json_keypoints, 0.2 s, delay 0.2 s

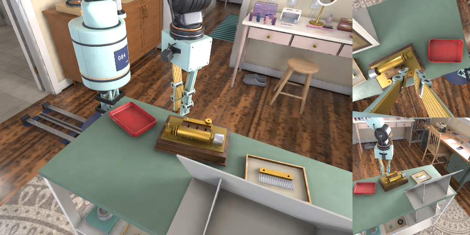R 664 -408 120, 0 0 -100, -90 44 0, 21. Base. Camera 872 -965 576, -29 71 -65, 91 41 4
{"arm": {"points": [663.1, -407.9, 239.6, 681.8, -417.0, 119.7, 645.3, -398.9, 119.6]}, "base": [0.0, 0.0, 0.000]}

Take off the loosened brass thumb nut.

{"arm": {"points": [642.5, -408.4, 235.8, 650.5, -423.9, 115.8, 633.7, -392.8, 115.9]}, "base": [-0.1, 0.0, 0.000]}
